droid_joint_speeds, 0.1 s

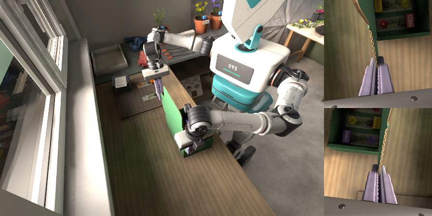R joints 108 56 -88 104 -70 85 -18, 465 -195 164, 13 32 -94, 93 -37 0, 2. L joints 100 18 -78 53 -82 104 -70, 580 129 163, -4 -17 -99, -95 30 -1, 2. Torso joints 208. Base. Camera 848 373 818, -38 -57 -73, -77 63 -10

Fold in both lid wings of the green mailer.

[0.39, 0.07, -0.34, 0.44, -0.13, -0.24, 1.12, 1.00, -0.02, 0.32, 0.03, 0.64, 0.04, -0.12, 1.11, 1.00, -0.007, 0.000, 0.000, 0.00]
